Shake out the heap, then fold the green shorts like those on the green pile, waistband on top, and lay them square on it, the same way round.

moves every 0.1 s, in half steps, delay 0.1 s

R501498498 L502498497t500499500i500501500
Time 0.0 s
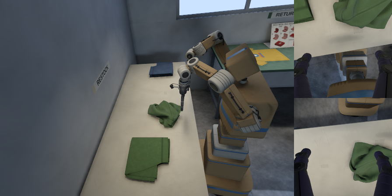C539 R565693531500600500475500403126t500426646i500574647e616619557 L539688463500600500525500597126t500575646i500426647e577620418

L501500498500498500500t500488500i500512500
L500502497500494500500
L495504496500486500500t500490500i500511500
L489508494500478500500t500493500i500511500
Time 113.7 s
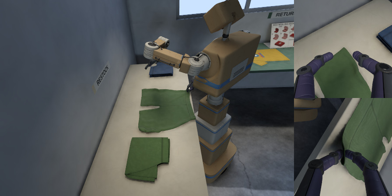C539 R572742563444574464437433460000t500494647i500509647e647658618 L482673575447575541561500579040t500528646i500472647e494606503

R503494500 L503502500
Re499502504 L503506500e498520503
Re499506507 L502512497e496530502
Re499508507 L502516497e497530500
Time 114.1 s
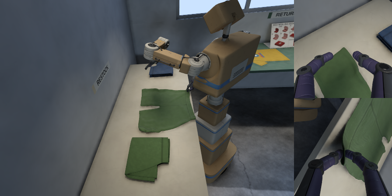C539 R572742563443574464437433460000t500494647i500509647e647658619 L482675575447575541561500579040t500528646i500472647e494608503

Re499506507 L501518498e499530502
Re498508509 L503524500e500532503
R501496498e500510510 L504530498e500534503
Re499510512 L504530498e500536503
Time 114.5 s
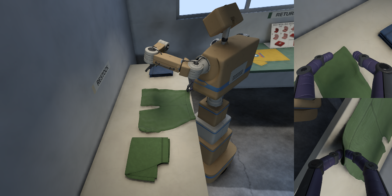C539 R572742563443574464437433460000t500494647i500509647e647660620 L482680575447575541561500579040t500528646i500472647e493615503

Re499512512 L502534497e500538503
Re499512512 L501536498e500540503
Re499512512 L503538500e500542503
Re497512510 L504540498e500546503
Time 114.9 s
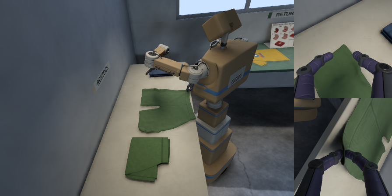C539 R572742563443574464437433460000t500494647i500509647e647663623 L482689575447575541561500579040t500528646i500472647e493622503

Re497512510 L504540498e500544503
Re497512510 L501540498e499546502
Re498510509 L501540498e498546503
Re497508508 L502538497e499540504
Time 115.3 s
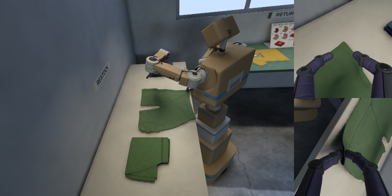C539 R572742563443574464437433460000t500494647i500509647e646666625 L482698575447575541561500579040t500528646i500472647e493632504

Re497508508 L504538498e499540504
Re497510508 L503536500e499540504
R501498498e498508506 L503532500e500536503
Re496506505 L502530497e500532503
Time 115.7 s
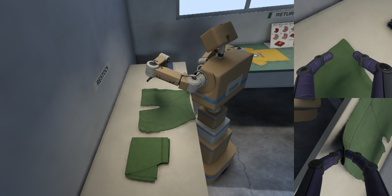C539 R572742563443574464437433460000t500494647i500509647e646668627 L482707575447575541561500579040t500528646i500472647e493640504

Re498504503 L502524497e499528502
Re500506503 L501520498e499526502
Re500506503 L503516500e500520503
R503500500 L503512500e500516503
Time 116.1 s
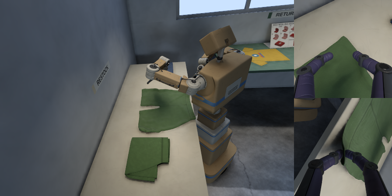C539 R572742563443574464437433460000t500494647i500509647e645669627 L482713575447575541561500579040t500528646i500472647e492646504

L504506498e499512502
hold
hold
L499498489498498499500t500504500i500497500
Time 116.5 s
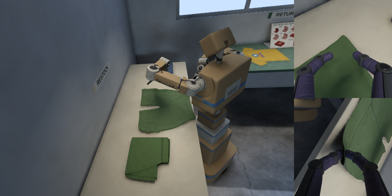C539 R572742563443574464437433460000t500494647i500509647e645669628 L482714575447575541561500579040t500528646i500472647e492648504

L494498475498498496500t500507500i500494500e495488481
L486496456497496495500i500494500e491476463
R502498497 L478496434495494491500e488472445
L473500418491492488500e487468429
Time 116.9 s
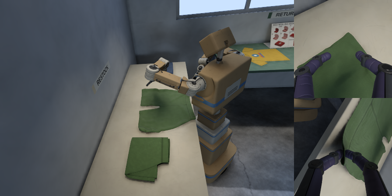C539 R572742563443574464437433460000t500494647i500509647e645670628 L480714568449577538559500580051t500534646i500467647e491645500

L470502408491492485500e492466423
L469502407490490484500e493472415
L467502406490490484500e493492418
L467504406488490486500e490510419
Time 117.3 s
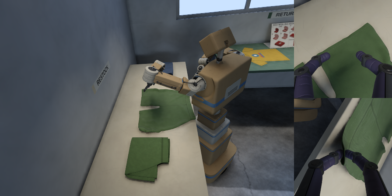C539 R572742562443574464437433460000t500494647i500509647e645670628 L473715548455584530554499584052t500535646i500466646e489639482

L468504408490492487500e492522423
L466504407490490487500e495526425
L465504409491490485500e501526434
L466506410490490484500
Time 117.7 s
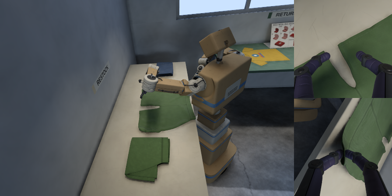C539 R572742562444574464437433460000t500494647i500509647e645670628 L465717528463590521548499588052t500535646i500466646e488643463

L465508409491488483500
L465510412491488483500
L464514410490488480500
L464518410490488480500
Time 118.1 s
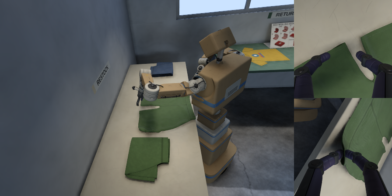C539 R572742562443574464437433460000t500494647i500509647e645670628 L457720508475596513541498591052t500535646i500466646e489650450

L464520413492488481500
L462524412492486481500
L461528414490486480500
L460530415489488481500
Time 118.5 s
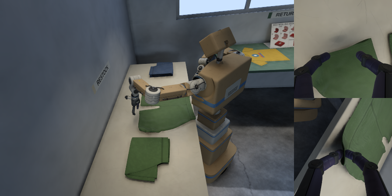C539 R572742562443574464437433460000t500494647i500509647e645670628 L449726489490599506532497595052t500535646i500466646e490652445

L463530415489488481500
L469526423492490484500
L473522433493492487500
L480516451495494491500
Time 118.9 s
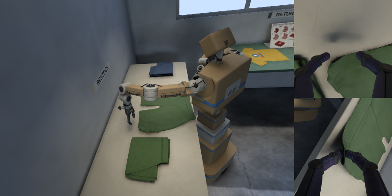C539 R572742562443574464437433460000t500494647i500509647e645670628 L442733471505600501524498597052t500535646i500466646e488652451

L487508472497496495500
L495500486
hold
hold
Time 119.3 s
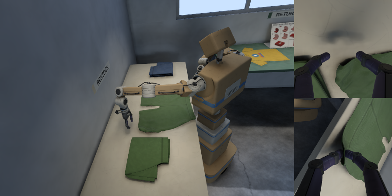C539 R572742563444574464437433460000t500494647i500509647e645670628 L439735465509600499521499598052t500535646i500466646e485655460

hold
hold
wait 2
L507496501
hold
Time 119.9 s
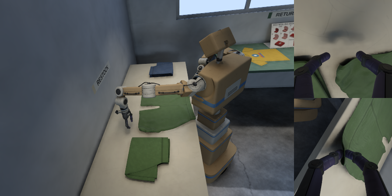C539 R572742563444574464437433460000t500494647i500509647e645670628 L439735465509600498521500598052t500535646i500466646e485655460

hold
hold
L510494510500500503500t500495500i500505500
L514492521501500506500
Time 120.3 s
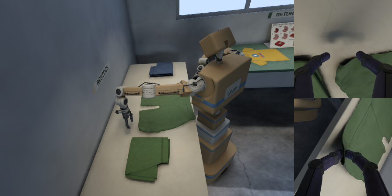C539 R572742562444574464437433460000t500494647i500509647e645670628 L439735466509600498521500598052t500535646i500466646e485654460

L522488537501500508500t500495500i500505500
L528484558503502512500t500495500i500505500
L533480574505504517500t500492498i500511497
L536480584505504519500t500498500i500503500
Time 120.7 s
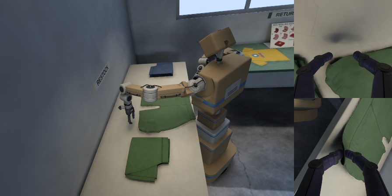C539 R572742562444574464437433460000t500494647i500509647e645670628 L443733476501600500522500598039t500528646i500472646e487654452

L536482587507504521500t500491498i500513497e504490495
L533484587508504519500t500502501i500497501e500484510
L533486587506504518500i500496501e496486522
L533488587506504518500e493484535
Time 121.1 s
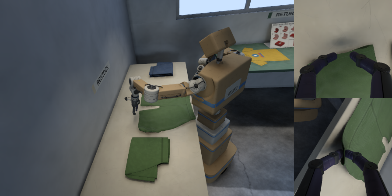C539 R572742563444574464437433460000t500494647i500509647e645670628 L449729495485599504525500597028t500523645i500479645e489652449

L532488589506504518500
L531490590507504521500
L529494586507504521500
L531494587506504518500
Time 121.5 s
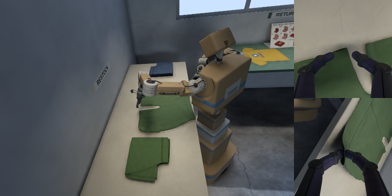C539 R572742563444574464437433460000t500494647i500509647e645670628 L455728515471595508528501596035t500526646i500474646e487648458

L528496588506502515500
L527498592505502514500
L525500591506504512500
L522500591506504512500e514490592
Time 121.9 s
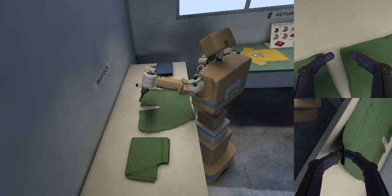C539 R572742563444574464437433460000t500494647i500509647e645670628 L460728535460591511530501596036t500526646i500474646e487644475

L521502590504502511500
L518504593504502511500
L517506592506504512500
L515506591506504512500
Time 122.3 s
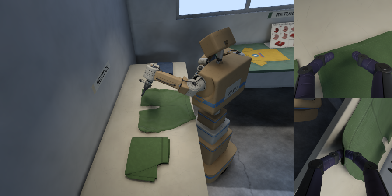C539 R572742563444574464437433460000t500494647i500509647e645670628 L464729555453587515531501595036t500526646i500474646e491643495

L514508590506504512500
L511510590506502512500
L509512586504502511500
L506518583504502511500e543548572
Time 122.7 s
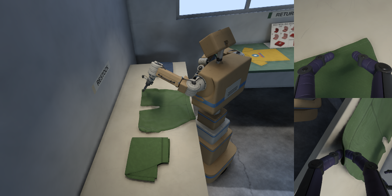C539 R572742563443574464437433460000t500494647i500509647e645670628 L466732575447583518533500594036t500526646i500474646e498647513

L501526570504502508500e539554561
L497532559502502507500
L496522540
L498514522503500502500
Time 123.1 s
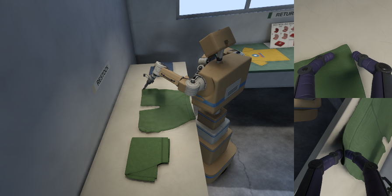C539 R572742563443574464437433460000t500494647i500509647e645669628 L466739590443580520534501594036t500526646i500474646e507657527

L499504507
hold
hold
hold
hold
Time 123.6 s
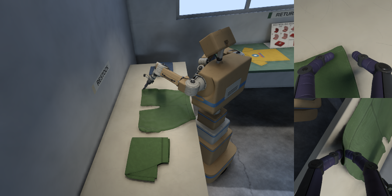C539 R572742563443574464437433460000t500494647i500509647e645670628 L466740593442579521534500594036t500526646i500474646e510660529

hold
L497498495
hold
L499498494
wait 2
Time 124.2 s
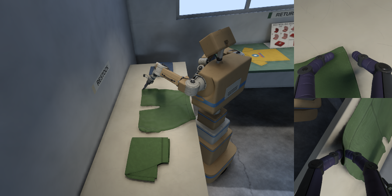C539 R572742563443574464437433460000t500494647i500509647e645670628 L465740592442579521534500594036t500526646i500474646e509660529

L502502497
L504506498
L504512498499500502500
L505516497
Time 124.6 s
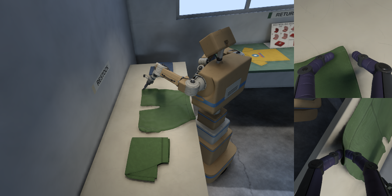C539 R572742563443574464437433460000t500494647i500509647e645670628 L465741592442579521534500594036t500526646i500474646e509661529

L505518497
L505518497
L505514497
L504508498
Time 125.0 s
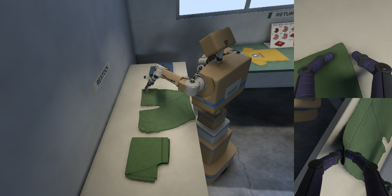C539 R572742563443574464437433460000t500494647i500509647e645670628 L466746592442579520534501594036t500526646i500474646e510664530

L502502497
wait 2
Lt500499500
Lt500495499i500507499
Lt500499500i500501500
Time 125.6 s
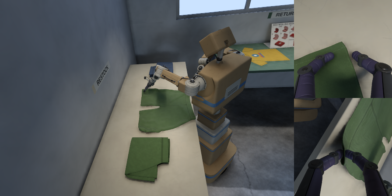C539 R572742563443574464437433460000t500494647i500509647e645670628 L466747592442579520534501594036t500526646i500474646e510665530

Lt500493498i500510497
Lt500501500i500499500
Lt500494499i500508498
Lt500489497i500516495
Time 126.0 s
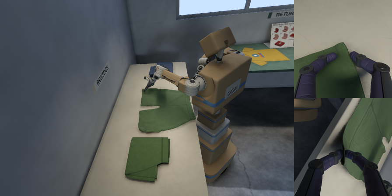C539 R572742563443574464437433460000t500494647i500509647e645670628 L466747592442579520534501594025t500521645i500480645e510665530

Lt500486495i500520493
Li500515495
Lt500497500i500504500
Lt500499501i500500501
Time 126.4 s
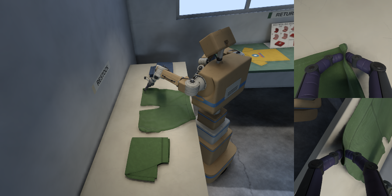C539 R572742563443574464437433460000t500494647i500509647e645670628 L466747592442579520534501594001t500511642i500494641e510665530

Lt500501502i500497502
Lt500504502i500494503
Lt500506503i500491504
Lt500504502i500494503
Lt500497500i500503500
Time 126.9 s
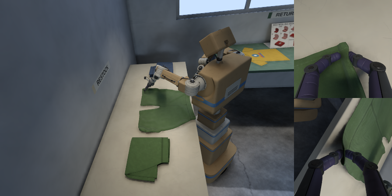C539 R572742563443574464437433460000t500494647i500509647e645670628 L466747592442579520534501594012t500516645i500487645e510665530

Lt500492497i500510496
Lt500496498i500505498
Lt500497499i500504499
Lt500494498i500509497
Lt500488495i500517492
Lt500488495i500518491
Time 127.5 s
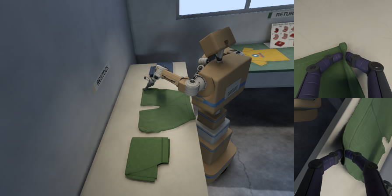C539 R572742563443574464437433460000t500494647i500509647e645670628 L466747592442579520534501594000t500510644i500493644e510665530

Lt500487494i500519490
Lt500487494i500520490
Lt500486493i500521489
Lt500485493i500522488
Li500523488
Lt500484492i500524487
R501494498 L501494498t500483492i500525486
R501492498503498500500 L502486497t500482491i500526485
R500486497 L501476496t500481490i500527484
R499482494504498501500 L501466493500502500500i500528483
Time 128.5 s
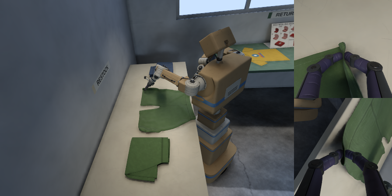C539 R572742563444575464438433459000t500494647i500509647e645669628 L466745592442579520534501594000t500509644i500493644e510664530

R501478493506496499500 L499456492t500480489i500529482
R499474492507496501500 L500450490
R497472490508494499500 L501446488t500479488i500530481
R499472489510494500500 L500444484i500531480
